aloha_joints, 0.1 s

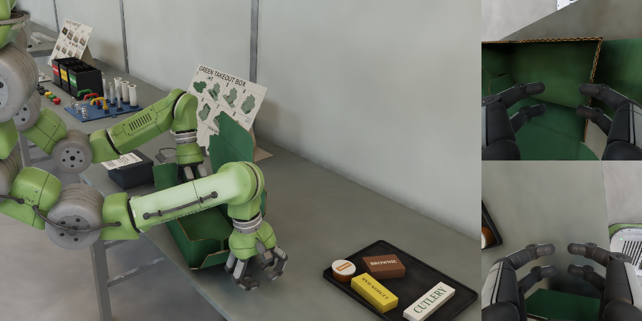R joints 13 -17 60 63 145 115 -52, 517 -288 855, 21 0 -98, -98 -2 -21, 16, tips 18 -16 131, 18 16 131, -18 16 131, -18 -16 131. L joints -5 1 26 88 144 145 47, 485 69 877, 1 -35 -94, 0 94 -35, 46, tips 18 31 130, 18 -31 131, -18 -31 131, -18 30 130. Torso joints 728. Base. Camera 151 -1023 1522, 36 83 -42, 92 -39 1
[-0.096, 0.025, 0.450, 1.541, 2.520, 2.532, 0.812, 0.36, 0.018, 0.031, 0.130, 0.018, -0.031, 0.131, -0.018, -0.031, 0.131, -0.018, 0.030, 0.130, 0.231, -0.299, 1.046, 1.093, 2.528, 2.005, -0.907, 0.13, 0.018, -0.016, 0.131, 0.018, 0.016, 0.131, -0.018, 0.016, 0.131, -0.018, -0.016, 0.131, 0.728, 0.000, 0.000, 0.000]

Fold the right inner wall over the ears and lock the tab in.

[-0.082, 0.023, 0.418, 1.547, 2.577, 2.492, 0.837, 0.39, 0.019, 0.034, 0.132, 0.018, -0.031, 0.131, -0.018, -0.030, 0.131, -0.018, 0.037, 0.133, 0.231, -0.306, 1.054, 1.098, 2.522, 2.015, -0.912, 0.13, 0.018, -0.016, 0.131, 0.018, 0.016, 0.131, -0.018, 0.017, 0.131, -0.018, -0.016, 0.131, 0.728, 0.000, 0.000, 0.000]
